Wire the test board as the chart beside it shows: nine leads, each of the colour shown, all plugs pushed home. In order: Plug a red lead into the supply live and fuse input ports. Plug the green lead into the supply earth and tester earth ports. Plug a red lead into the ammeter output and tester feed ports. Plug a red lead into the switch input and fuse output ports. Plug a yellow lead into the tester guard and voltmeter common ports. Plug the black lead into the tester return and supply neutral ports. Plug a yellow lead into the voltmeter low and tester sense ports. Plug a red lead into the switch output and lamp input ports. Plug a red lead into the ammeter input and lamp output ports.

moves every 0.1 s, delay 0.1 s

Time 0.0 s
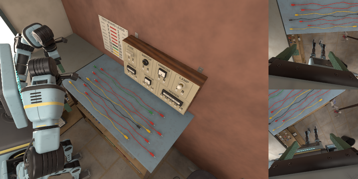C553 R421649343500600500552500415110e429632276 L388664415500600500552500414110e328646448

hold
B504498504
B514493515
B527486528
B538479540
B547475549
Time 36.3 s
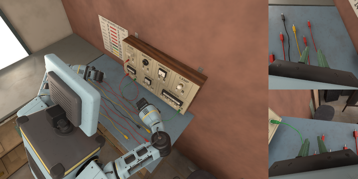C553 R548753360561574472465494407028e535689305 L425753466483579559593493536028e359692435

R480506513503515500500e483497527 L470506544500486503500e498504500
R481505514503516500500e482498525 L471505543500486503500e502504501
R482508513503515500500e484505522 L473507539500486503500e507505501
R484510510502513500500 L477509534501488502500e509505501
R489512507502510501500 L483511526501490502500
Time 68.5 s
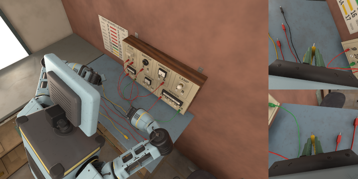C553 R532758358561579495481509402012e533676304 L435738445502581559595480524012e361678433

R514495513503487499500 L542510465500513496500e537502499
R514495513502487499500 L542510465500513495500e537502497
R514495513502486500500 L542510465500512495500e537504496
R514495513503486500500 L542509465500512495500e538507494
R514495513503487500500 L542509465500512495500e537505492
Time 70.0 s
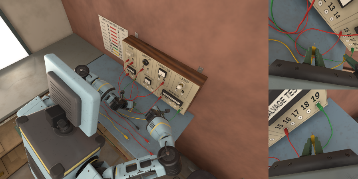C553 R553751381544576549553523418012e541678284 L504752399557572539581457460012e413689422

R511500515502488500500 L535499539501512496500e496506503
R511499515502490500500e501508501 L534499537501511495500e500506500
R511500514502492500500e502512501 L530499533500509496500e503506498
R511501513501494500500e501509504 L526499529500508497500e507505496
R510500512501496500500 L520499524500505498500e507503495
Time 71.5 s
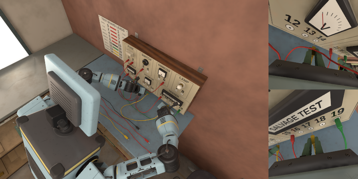C553 R563751394529573562572526436012e541683288 L531752425572565522563450440012e417694420

R502499504 L504498502
R502499504 L504499503
R503499504 L503499503
R504499504 L503500503499501500500
R503499504 L503500504
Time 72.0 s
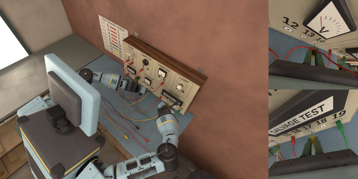C553 R564751396529573562572526436012e540684290 L533751426573565521562449441012e418694419

R503500504 L503500504500500500500
R503500504 L504500504
R504500504 L504500505
R504501505 L504500505
R505501505 L505501506
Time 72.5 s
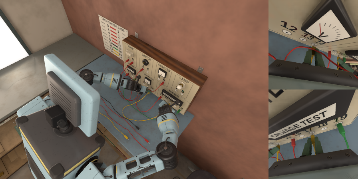C553 R566751397529573562572526435012e540684292 L534751428573565520562449441012e419695418

R505501506 L505501506
R505501506 L506501507
R506501507 L507501508
R507501508 L508501509
R508501509 L509501510
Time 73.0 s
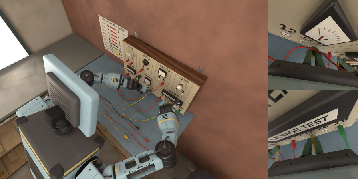C553 R567751398529574561572526435012e539685293 L535751429573566520562449440012e420696417

R508501509 L508501509
R508501509 L509501510
L509501511
R508501509
hold
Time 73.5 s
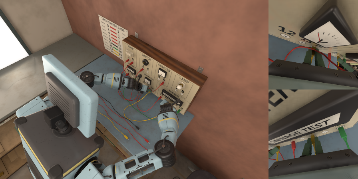C553 R568751399528574561572526435012e539686295 L535751430572566519562449441012e421697416

R503503504500500500500 L503503504500500499500
R503502504
R504502504501500499500 L504502504501499500500
hold
hold
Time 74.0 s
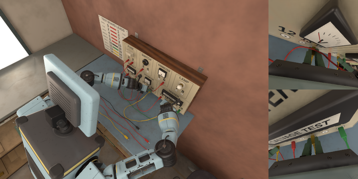C553 R568751399529574561572526435012e539685294 L535751430572566519562449441012e421696417

hold
R502501503501499499500 L502501503501499498500
R501501501501499499513 L501501502501499498513
hold
hold
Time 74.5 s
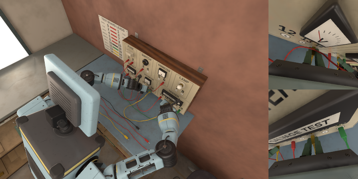C553 R568751399529573561572526436012e539685293 L535751430573565520562449441016e420696417

hold
R499499499 L499499499
R498498497500501500500 L496498497
R496497494 L491496495
R493494490500501500500 L484493490500498501500
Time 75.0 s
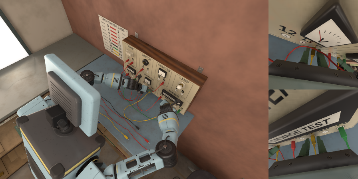C553 R568751399529573562572526436025e539685293 L535751430573565521562449441025e420696418

R490492486500502500503 L478492484500497502503
R489491483500504500500 L472492477500495502500e482484511
R487492481499506500500 L467494472500492503500e484485509
R487495481498508500500 L464496467500490504500e488488506
R487497483498510500500 L463499464499488504500e495490502
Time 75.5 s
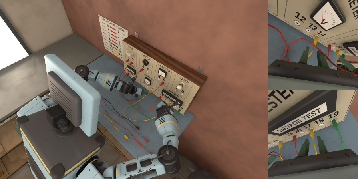C553 R562747391533573559568525431028e541681285 L522747420569567526568451446028e411689423

R488499484498511500500 L462502462499487505500e500491499
R489500484498512500500 L462502463500487505500e505492496
R489500484498513500500 L461501470500487505500e504492496
R488500484497513500500 L459503481500487506500e501493498
R488500484497513500500 L457504497499487506500e493495503
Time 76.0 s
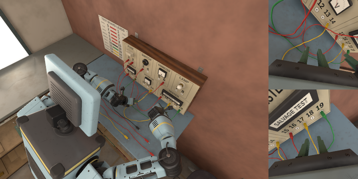C553 R556746382543575550554523419028e541678283 L503747402558572539581456462028e410684423

R487501484497513500500 L456505511499487506500e484498509
R487501485497513500500 L455505524500487505500e475497513
R487501486498513500500 L454505531500487505500e470497514
R486502488498513500500 L454505534499487506500e466497514
R484504490497513500500 L453505534499487506500e464499513
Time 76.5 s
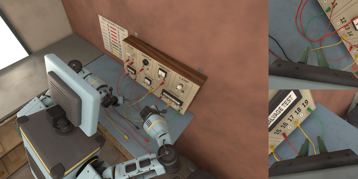C553 R549746373555577532530518406028e539675286 L477749408538577552592464485028e400682428

R483504493497513500500 L454504534500487505500e464499511
R482506495497513500500 L454505534500487505500e464500509
R482505497497513500500 L454504534500487506500e464500507
R482505497498513501500 L454504534500487506500e462500506
R481505497498513500500 L454504534500487505500e462502504
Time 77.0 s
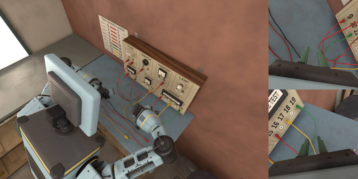C553 R540748369561578514506513401028e536675297 L451751427517580558596473508028e380682434

R481506496497513500500 L454504533500487505500e463503502
R481506496497513500500 L454504533500487505500e461504501
R481505497498513500500e489503521 L454504533500487505500e463505499
R481505497498513500500e489503521 L453504532499487505500e464505496
R481504497498513500500 L454503532500487505500e468503495
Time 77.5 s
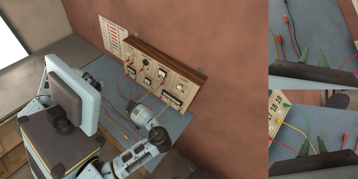C553 R529751367562578495481509402028e531677308 L426753445495581559593482532028e359684434

R480507496497513500500 L454504532500487505500e470506495
R481505497497513500500 L454503532500487505500e472505494
R481507495497513501500 L453504531499487505500e474507493
R481501498498513500500 L455500533500487504500
R480507496497513500500e485502518 L454504532500487505500
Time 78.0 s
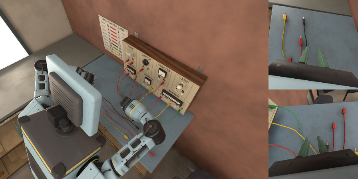C553 R519754365558578477457505410028e526681318 L401755463474580554584491554028e341687431

R481508497497513500500e484498517 L455505531500488505500
R483507498498512500500e487500514 L459505528500488505500e487511495
R486511497498510500500 L463509524500489505500
R491512498499508500500 L472510518501491504500
R495511499499506500500 L482510513501493502500
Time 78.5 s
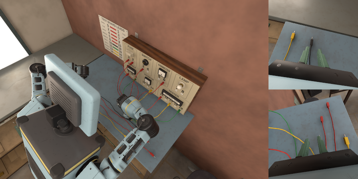C553 R509758363551576460438501422028e518683326 L377758479455577545570498572028e333691428

R498509499 L491509506500496501500
R499507499500502500500 L497508502500498501500
hold
R500501500
hold
